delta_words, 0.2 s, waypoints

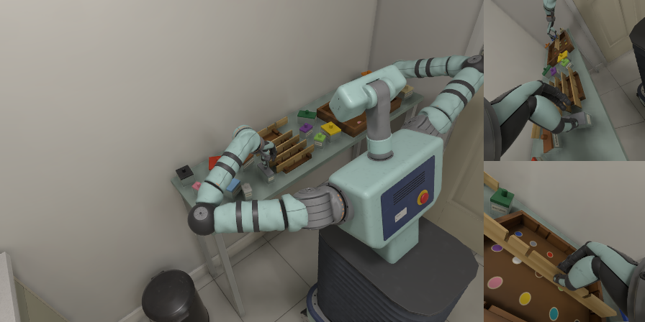R 467 893 1302, -16 98 -5, -49 -3 87, 1, tips 13 30 104, 20 43 106, 5 44 105. L -8 835 882, -1 100 0, -56 -1 -83, 26, tips 12 -20 105, 20 -59 105, 5 -58 106. Base. Camera 978, -9 68 73, 99 13 0

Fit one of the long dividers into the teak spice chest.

R down 9 close 1t503511496i499498498m500497498 L right 0 close 1t500500500i500499500m500500500 B500500500
